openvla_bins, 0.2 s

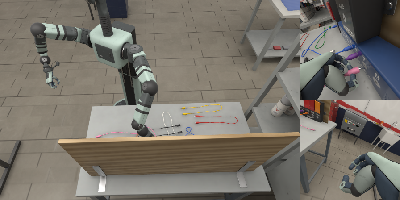R -686 -104 1452, 44 61 66, -23 79 -57, 10, tips 14 24 91, 15 55 92, 5 37 63, -9 34 56. L 49 351 1245, -2 93 37, -100 2 -10, 3, tips 14 -28 90, 17 -48 92, 5 -38 53, -8 -37 47. Base. Camera 1247, -3 -59 -81

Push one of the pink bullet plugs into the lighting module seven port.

128 128 128 128 128 128 31 128 128 128 128 128 128 128 128 128 128 128 128 127 132 125 129 128 130 0 128 128 128 128 128 128 128 128 128 128 128 128 128 128 128
